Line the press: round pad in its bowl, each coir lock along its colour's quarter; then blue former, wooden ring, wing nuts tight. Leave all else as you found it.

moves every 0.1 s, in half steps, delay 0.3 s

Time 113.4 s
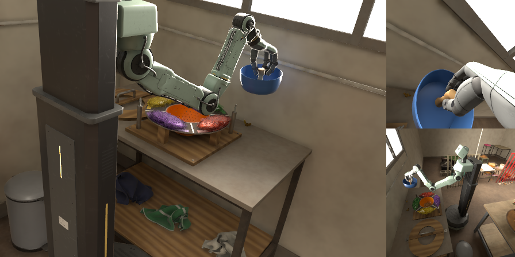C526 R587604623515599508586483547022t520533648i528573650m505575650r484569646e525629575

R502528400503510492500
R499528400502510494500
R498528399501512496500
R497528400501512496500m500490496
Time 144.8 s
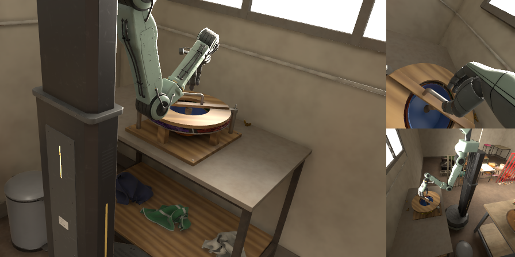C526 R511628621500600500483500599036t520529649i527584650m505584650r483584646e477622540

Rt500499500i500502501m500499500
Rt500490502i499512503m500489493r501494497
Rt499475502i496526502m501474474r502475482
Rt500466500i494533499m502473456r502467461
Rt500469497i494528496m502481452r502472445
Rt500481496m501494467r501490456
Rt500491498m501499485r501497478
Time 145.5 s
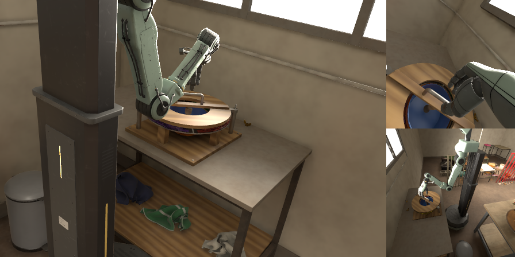C526 R511628621500600500483500599046t519519651i526597653m506571641r484575641e477622540

Rm500500494r501499492
Rr500500495
R503486502r500501496
R511458506500504500500
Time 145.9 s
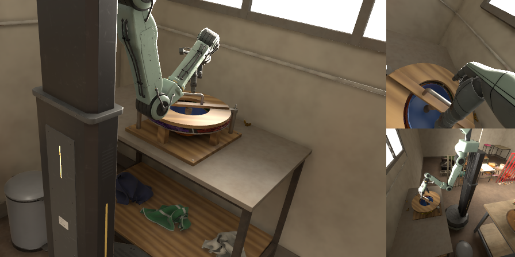C526 R511628621500600500483500599081t519488648i520624649m508553592r486548584e477622540

R532454514500514503500
R563484529500528507500
R586512541500538507500t500508501i500493501
R595522543500540507500t500511501i500489501
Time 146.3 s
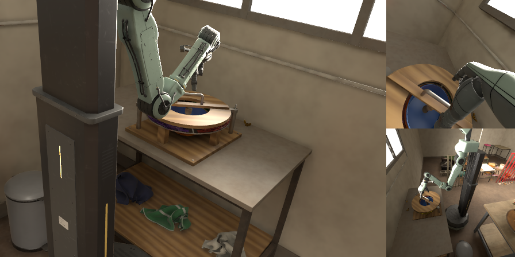C526 R512624622500600500484500599083t519487647i520625649m508553590r486548580e479621542

R595524543501542506500t500513501i500487501
R593524542502542504500t500511500i500489500
R593524542504542505500t500511500i500490500
R593526542504542505500t500511500i500490500
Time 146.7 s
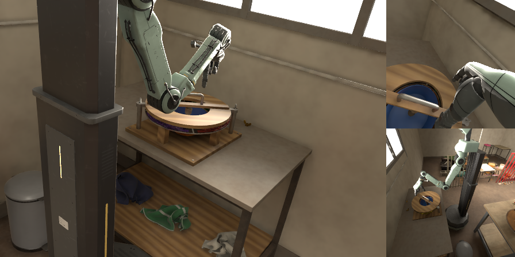C526 R529624629494600500510500600072t519494648i520618650m508553589r486548580e487617548

R592528543505542504500t500511500i500489500
R592528543505542504500t500512500i500489500
R592528541505542504500t500510500i500489500
R592528541506542502500t500510500i500489500
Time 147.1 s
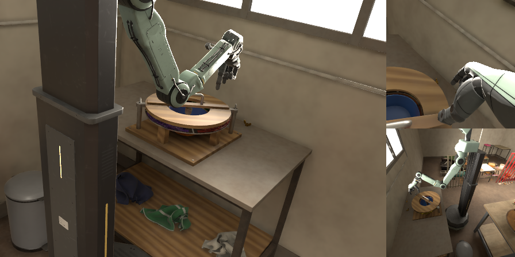C526 R550629639489599504540501592052t519508649i520604650m508553589r486548580e495613553

R592530541506544502500t500509500i500495500
R589534541508544503500t500502500i500496500
R583536539507540500500t500502500i500497500
R577534534506536499500i500498500
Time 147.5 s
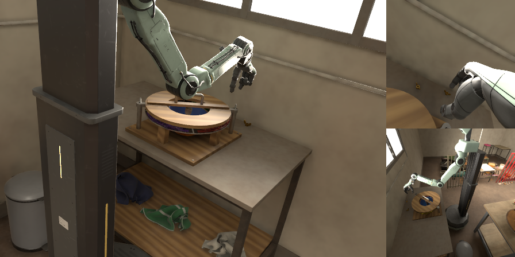C526 R570635648486599510567501575032t519520649i520590650m508553589r486548580e502606560

R566534532506532499500t501509499i501491499m500500498r500500498
R546542522506524499500t500502500i499499500m500500501r500501500
R526548512504516498500t500507499i500494499m500500499r500500499
R511532506t499497500i499503500m500500501r500500501
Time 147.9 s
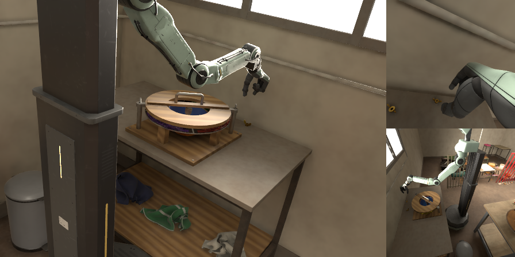C526 R589642657487598518586501552026t519525649i520586650m508552589r486548580e511596567

hold
Rm500500501
hold
R500502500
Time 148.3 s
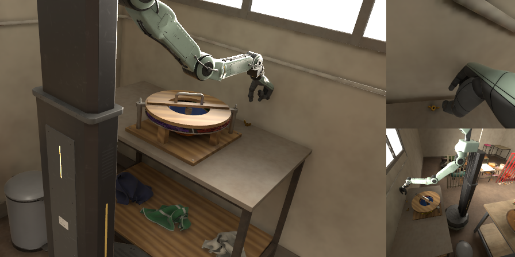C526 R596651660489597522592501540018t520530648i520582649m508552588r486548579e514591571

R500510500e500506500
R500524500e502520501
R500538500e502534501
R500548500e502540501
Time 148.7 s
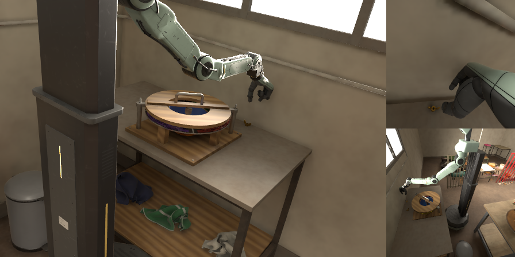C526 R596651660490597522592500540023t519526648i520585649m508552589r486548580e514591571

R500548500e502540501
R500542500e500540500
R500538500e500540500
R500538500e500540500
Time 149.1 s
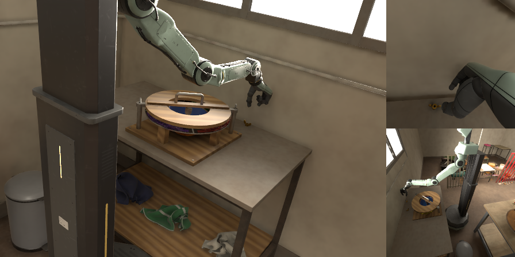C526 R596659660490597522592500540023t519526648i520585649m508552589r486548580e514597571

R500538500e500540500
R500538500e500540500
R500538500e500540500
R500530500e500540500
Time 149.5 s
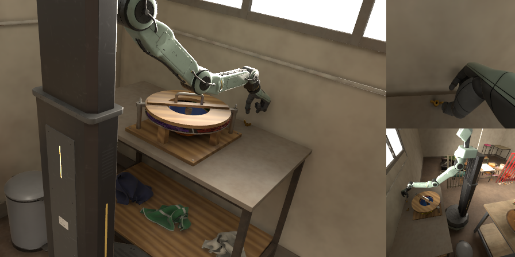C526 R596668660490597522592500540023t519526648i520585649m508552589r486548580e514606571

R500516500e500530500
hold
hold
hold
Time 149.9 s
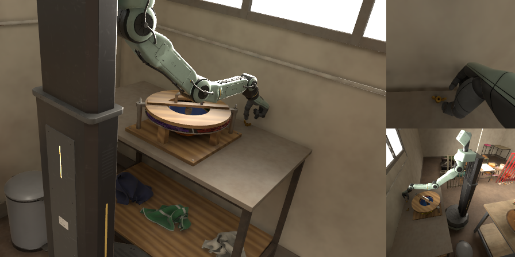C526 R596676660490597522592500540023t519526648i520585649m508552589r486548580e514615571

hold
R498502503
R491516516
R486530529
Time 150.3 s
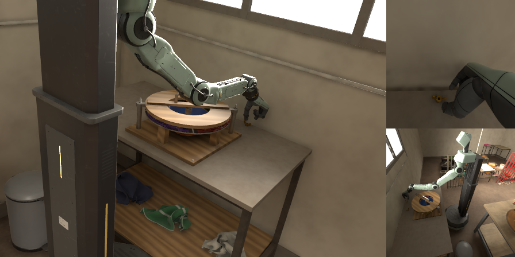C526 R596676660490597522592500540023t519526648i520585649m508552589r486548580e514617571

R489540522
R494542508t501502500
R500532500t500505500i500497500
R501520498
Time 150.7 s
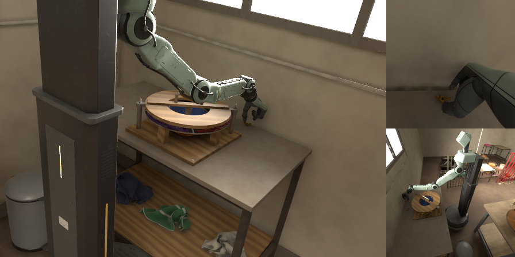C526 R594680663490597522592500540023t519526648i520585649m508552589r486548580e514614574

R501510498t500504500
Rt500503500i500497500
Rt500503500i500497500
Rt500504500i500497500
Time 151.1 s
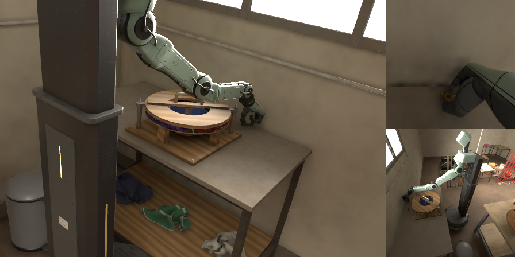C526 R594687664490597522591500540019t519530648i520583650m508552589r486548580e515612576

Ri500497500
Rt500505500i500497500
Rt500505500i500497500
Rt500505500i500496501
R500506500t500506500
Rt500506499i501495500
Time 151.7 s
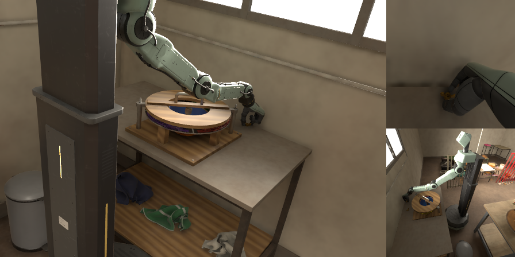C526 R594687664490597522592500540014t520532649i520579650m508552589r486548580e515611576

Rt500507499i501493499
Rt499506500i501493500
Rt499505500i500497500
Rt499504499i500498499
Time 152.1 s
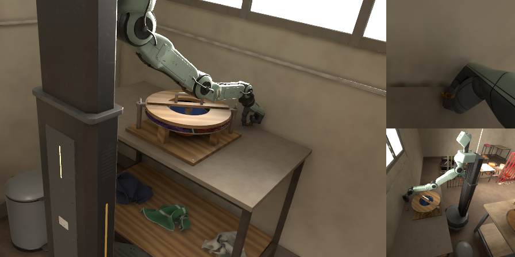C526 R594687664490597522592500540009t520536649i521575651m508552589r486548580e515611576

R498502499t500507497i501494497m500500497r500500497
R497478498500498500500t500508497i501493497m500500496r500500496
R498448496500496500500t500509498i501491498
R495432486500490500500t501508498i501493498m500500496r500500496
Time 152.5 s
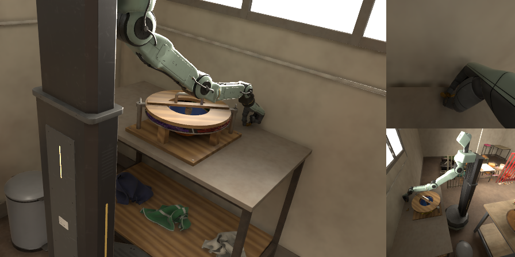C526 R594687664490597522592500540005t520538650i521571651m508552589r486548580e515611576

R486432475500480500500t501509498i501492498m500500496
R481434466500474500500m500500496r500500497
R478428459500468500500m500500496r500501497
R473418453499460502500t502508498m500500496r500501497
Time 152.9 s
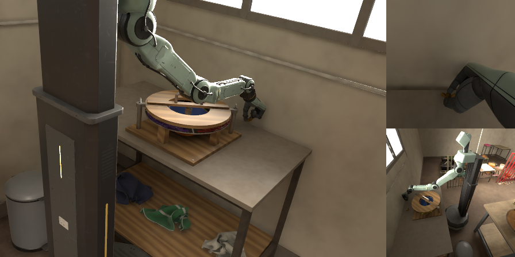C526 R593677663490597522590500544004t519539649i521571650m508552585r487548575e513616572

R471412449499458502500
R470410446500458503500m500500497r500501497
R470412446499456504500
R470412446498456503500m500501497r500501498
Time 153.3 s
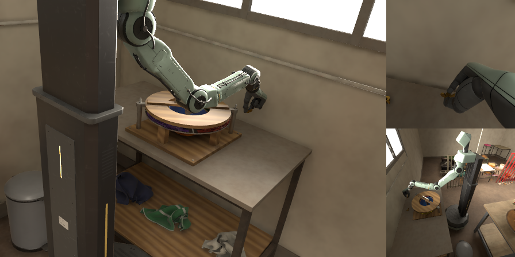C526 R588661654486597519577499564004t519539649i521571650m508553580r486549571e512623565

R465430437499456502500
R459458425499456502500r500501499
R464494434499466504500
R477524458499478504500
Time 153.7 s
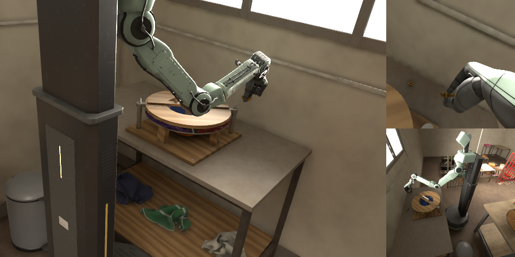C526 R581642642481597513553499585004t520539649i521571650m508553577r486550568e516622560

R487530480498488503500
R495516494t501507498i501494498m500500501
R501504498t501506499m500500502r500500501
R501500498t501505499i501496499m500499503r500499503
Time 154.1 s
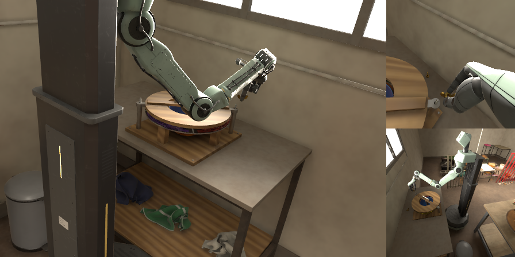C526 R573639629478597508531499595004t520539649i521571650m508554576r486551567e517625554

Rm500499504r500499504
Rm500499504
Rr500499502
R492500501
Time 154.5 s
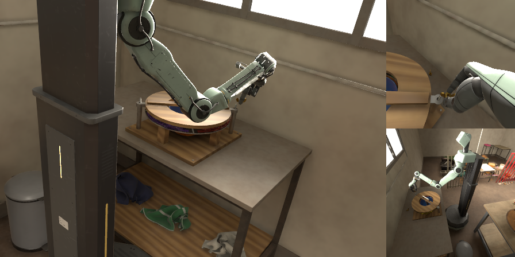C526 R573641628477597507529500596005t520539649i521571650m508553577r486551569e517626553

R482502504
R478506506
R481510506
R488510503
